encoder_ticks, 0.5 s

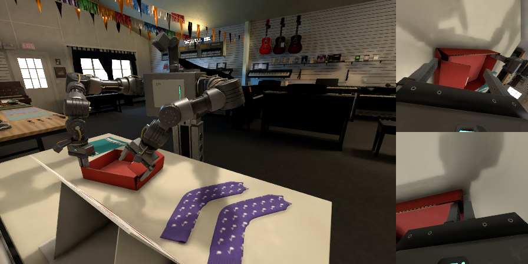R joints 97 17 -118 78 -66 12 -30, 596 -186 841, 1 0 -100, 4 -100 0, 9. L joints 92 31 -106 90 -38 19 -22, 583 85 895, 3 -64 -77, 3 -77 64, 108. Torso joints 689. Base. Camera 1098 591 1254, -88 -37 -30, -38 92 -2
3157,2239,710,2939,1292,2181,1709,9,3095,2403,837,3076,1613,2262,1799,108,689,0,0,2048

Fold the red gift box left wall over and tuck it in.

3149,2235,707,2927,1297,2186,1702,0,3091,2388,843,3067,1615,2258,1806,108,689,0,0,2048
